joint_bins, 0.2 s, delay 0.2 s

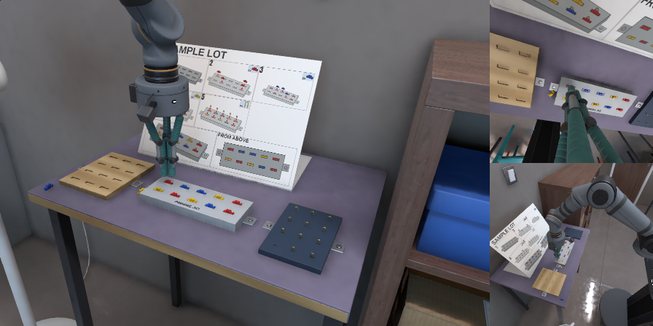R joints 2 -4 52 86 -13 48 -70, 649 10 52, 1 0 -100, 87 -50 1, 2. Torso joints 773. Base. Camera 84 -426 441, 81 36 -46, 43 -90 4

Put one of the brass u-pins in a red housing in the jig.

128 128 129 128 128 127 127 1 128 128 128 128
